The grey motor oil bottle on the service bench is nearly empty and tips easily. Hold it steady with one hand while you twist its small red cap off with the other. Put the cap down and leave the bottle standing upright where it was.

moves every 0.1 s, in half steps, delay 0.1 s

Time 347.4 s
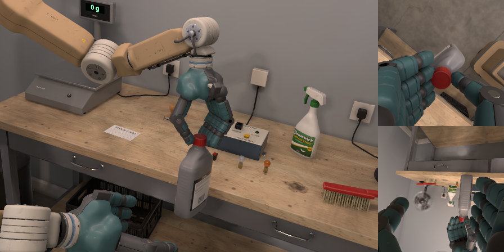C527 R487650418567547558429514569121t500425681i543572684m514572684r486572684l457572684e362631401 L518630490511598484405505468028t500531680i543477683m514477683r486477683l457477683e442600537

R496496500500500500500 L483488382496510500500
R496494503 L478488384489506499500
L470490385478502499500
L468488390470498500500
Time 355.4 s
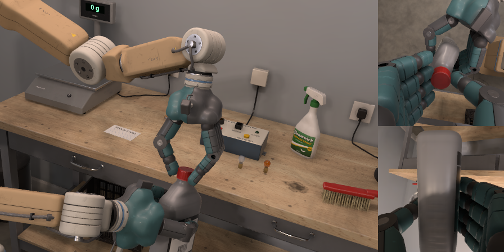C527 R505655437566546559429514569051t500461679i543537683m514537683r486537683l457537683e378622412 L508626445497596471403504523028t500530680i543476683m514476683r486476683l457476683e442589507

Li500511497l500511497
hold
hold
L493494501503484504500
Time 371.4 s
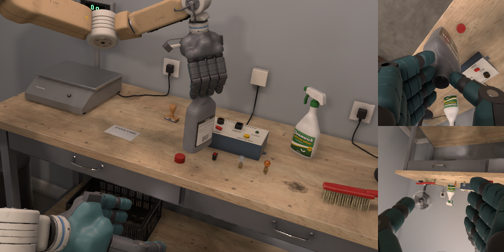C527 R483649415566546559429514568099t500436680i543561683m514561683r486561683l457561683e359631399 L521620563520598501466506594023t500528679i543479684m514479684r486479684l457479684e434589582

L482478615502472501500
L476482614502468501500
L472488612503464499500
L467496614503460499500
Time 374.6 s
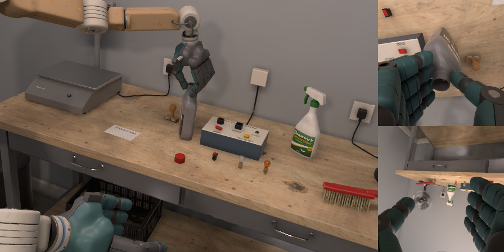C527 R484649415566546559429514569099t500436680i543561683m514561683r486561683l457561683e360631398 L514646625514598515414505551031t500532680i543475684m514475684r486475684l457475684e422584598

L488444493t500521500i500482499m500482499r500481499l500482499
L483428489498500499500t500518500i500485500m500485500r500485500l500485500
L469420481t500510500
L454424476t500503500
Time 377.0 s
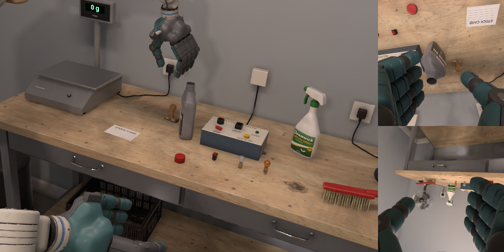C527 R483649415566546559429514569099t500436680i543561683m514561683r486561683l457561683e360631398 L495622614514598514414505551072t500551680i543453684m514453684r486453684l457453684e402557617

hold
hold
hold
hold
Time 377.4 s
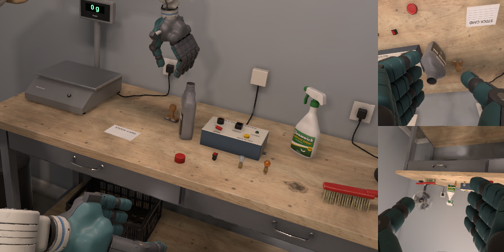C527 R483649415566546559429514569099t500436680i543561683m514561683r486561683l457561683e360631398 L495622614514598514414505551072t500551680i543453684m514453684r486453684l457453684e402557617

done
